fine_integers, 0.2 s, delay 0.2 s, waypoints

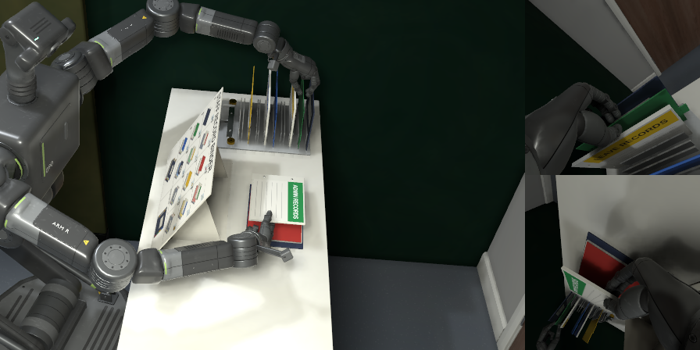R 619 111 72, 1 100 9, 7 9 -99, 1, tips 14 37 124, 23 53 125, 5 53 125, -10 43 56, -22 42 51. L 607 586 153, 13 10 -99, -97 -22 -14, 8, tips 15 -35 124, 23 -58 125, 6 -58 125, -10 -40 66, -21 -39 59. Base. Camera 795 -1130 1383, -12 72 -68, 97 24 9
61891,11123,7165,-14824,-472,-640,83,1423,3716,12446,2279,5320,12495,504,5279,12487,-1014,4257,5596,-2173,4169,5080,60725,58619,15341,-23337,18618,-550,821,1487,-3498,12390,2340,-5835,12497,629,-5802,12507,-1000,-4048,6578,-2140,-3852,5908,0,0,0

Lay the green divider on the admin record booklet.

61939,11120,7123,-14993,-451,-615,0,1569,6115,11446,2070,4204,12039,520,4200,11913,-1053,4211,5576,-2129,4169,5068,60741,58630,15221,-23313,18605,-579,878,1499,-3484,12393,2339,-5839,12496,637,-5893,12611,-1005,-4014,6557,-2113,-3854,5916,18,31,-5
